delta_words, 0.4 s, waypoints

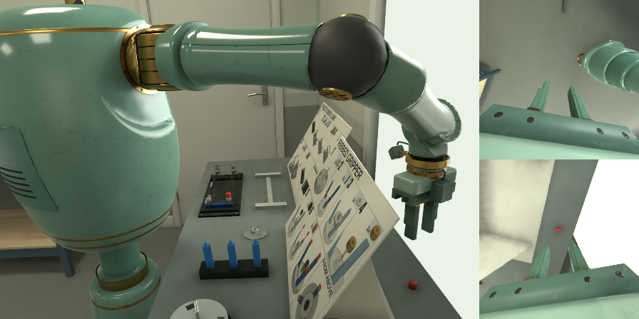R 322 367 562, 0 100 -1, 91 0 42, 36. L -521 334 1197, 0 100 0, 33 0 -94, 36. Base. Camera 508, -3 33 94, 100 8 0

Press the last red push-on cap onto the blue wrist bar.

R down 92 tipaway 0 L down 1 B500500500
